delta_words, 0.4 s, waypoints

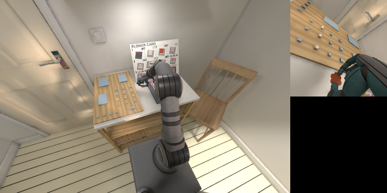R -18 530 550, 0 100 0, -98 0 20, 12, tips 14 21 91, 15 54 92, 6 37 54. Base. Head -18 50. Camera 579, 0 77 64, 100 0 0

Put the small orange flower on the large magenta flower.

R right 111 down 7 away 32 ccw 1 close 12t500502499i501495498m500500500 B500500500 E501500
